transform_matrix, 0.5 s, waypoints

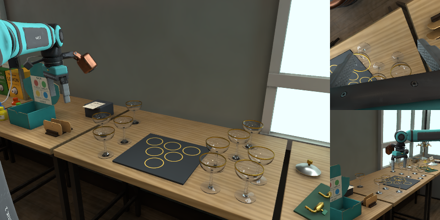R 382 386 250, 4 0 -100, -2 100 0, 110. Camera 6 -567 540, 66 66 -34, 71 -70 1
matrix: -0.999 -0.022 0.037 0.382 -0.023 1.000 -0.002 0.386 -0.037 -0.002 -0.999 0.250; gripper: 0.110

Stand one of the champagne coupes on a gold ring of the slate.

matrix: -0.797 -0.336 0.502 0.480 -0.284 0.942 0.180 0.261 -0.533 0.001 -0.846 0.137
